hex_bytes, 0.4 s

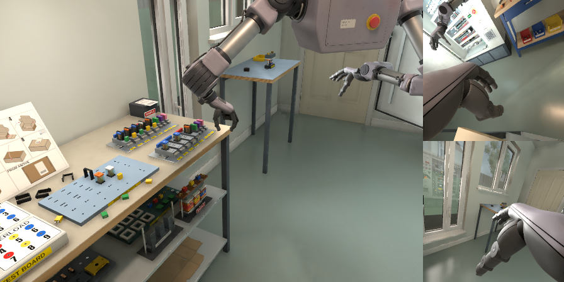R 590 444 1478, -48 81 35, -4 -42 91, 96, tips 15 -12 123, 26 105 124, 5 106 125, -16 106 122, -40 102 103. L 43 552 1259, 1 100 0, -100 1 3, 39, tips 15 -20 124, 23 -74 125, 5 -74 125, -11 -40 66, -27 -38 60. Base. Camera 655, -1 44 90, 100 3 0

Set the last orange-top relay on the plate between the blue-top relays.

80080080080080080000080080080080080080080080080080080080080080080080080080080080080097A800800800800800800800800800800800800800800800644A4A781
